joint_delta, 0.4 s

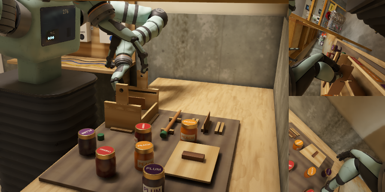R joints 98 84 -83 117 -127 75 -139, 508 -258 1094, 0 0 -100, 100 0 0, 81, tips 13 -10 103, 20 89 104, 5 90 105. L joints 74 51 -89 131 41 -47 39, 351 2 907, 35 -10 -93, -3 99 -11, 0, tips 13 -35 104, 20 -43 106, 6 -43 105. Torso joints 269. Base. Camera 858 -893 1272, -40 85 -33, 90 43 0

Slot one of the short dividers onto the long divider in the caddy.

Rt500500500i500500500m499500500 L474509504485466562469500t506463475i494521488m497520487 B500500500
